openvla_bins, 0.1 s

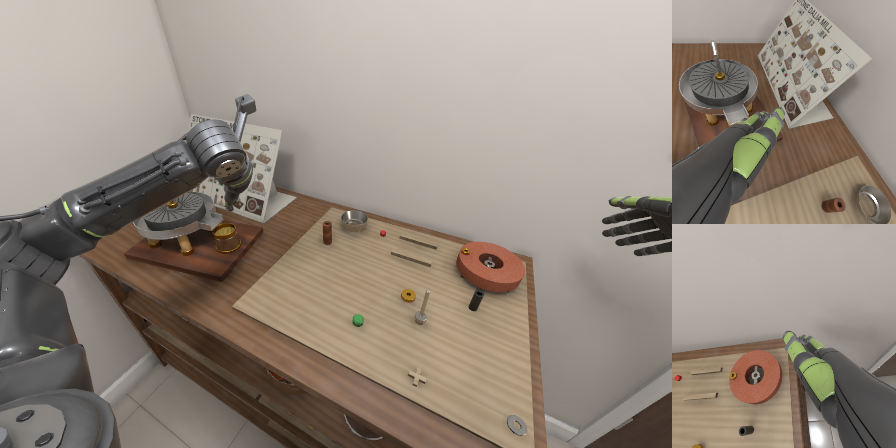R 442 22 462, -66 42 62, 65 -8 75, 28, tips 56 104 74, 27 144 96, 4 150 106, -18 145 97, -40 124 85. L -145 -70 617, 55 32 77, 80 8 -60, 30, tips 55 -103 74, 27 -144 97, 4 -153 102, -17 -144 98, -40 -123 84. Base. Head 28 36. Camera 528, 0 -81 -58

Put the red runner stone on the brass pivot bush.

126 128 137 133 127 142 75 128 128 128 128 128 128 128 128 128 128 128 128 128 128 128 147 131 128 127 136 125 78 128 128 128 128 128 128 128 128 128 128 128 128 128 128 128 128 128 128 128 128
